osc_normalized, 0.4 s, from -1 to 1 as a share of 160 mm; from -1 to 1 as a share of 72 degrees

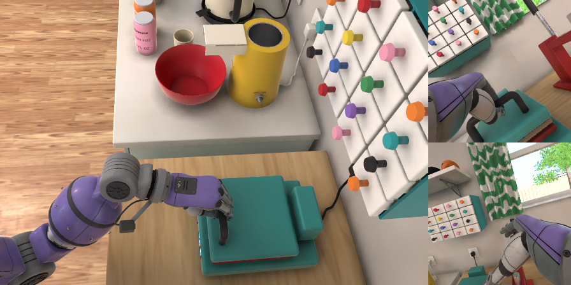R 437 35 377, 41 74 -53, 90 -27 33, 96, tips 15 -12 123, 21 106 124, 4 106 125, -13 107 122. L 537 298 121, 58 -12 -81, -80 11 -59, 0, tips 15 -43 122, 17 -52 124, 7 -45 63, -10 -43 56. Camera 432 19 838, 12 53 -84, 99 -10 8

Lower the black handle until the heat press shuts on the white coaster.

[0.000, 0.000, 0.000, 0.000, 0.000, 0.000, -1.00, 0.000, 0.000, 0.000, 0.000, 0.000, 0.000, 0.000, 0.000, 0.000, 0.000, 0.000, 0.000, 0.000, 0.001, 0.008, 0.000, 0.000, 0.000, 1.00, -0.010, 0.065, 0.024, -0.011, -0.072, 0.024, 0.000, 0.000, 0.000, 0.000, 0.007, 0.001]
